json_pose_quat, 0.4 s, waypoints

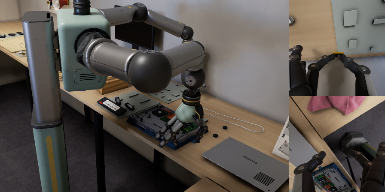R 354 -381 960, 0 -1 -100, -100 0 0, 59, tips 0 -39 145, 23 102 129, 0 38 146, -23 103 129. L 694 325 864, 20 7 -98, -27 96 1, 12, tips 0 17 145, 23 -91 138, 0 -12 146, -23 -90 138. Base. Camera -43 -1178 1532, 26 87 -42, 96 -28 2
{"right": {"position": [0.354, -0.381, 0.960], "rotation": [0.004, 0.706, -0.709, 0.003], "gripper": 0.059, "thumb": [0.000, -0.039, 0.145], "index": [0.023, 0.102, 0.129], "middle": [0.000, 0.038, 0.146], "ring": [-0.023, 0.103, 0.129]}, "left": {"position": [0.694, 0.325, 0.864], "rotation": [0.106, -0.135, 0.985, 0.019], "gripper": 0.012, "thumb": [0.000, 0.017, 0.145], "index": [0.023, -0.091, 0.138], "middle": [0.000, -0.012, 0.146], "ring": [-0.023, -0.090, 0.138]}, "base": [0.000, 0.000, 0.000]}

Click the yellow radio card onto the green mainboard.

{"right": {"gripper": 0.061, "thumb": [0.000, -0.040, 0.145], "ring": [-0.023, 0.102, 0.129]}, "left": {"position": [0.634, 0.199, 0.866], "rotation": [0.108, 0.082, 0.991, 0.000], "gripper": 0.000, "thumb": [0.000, 0.015, 0.144], "middle": [0.000, -0.009, 0.145]}}
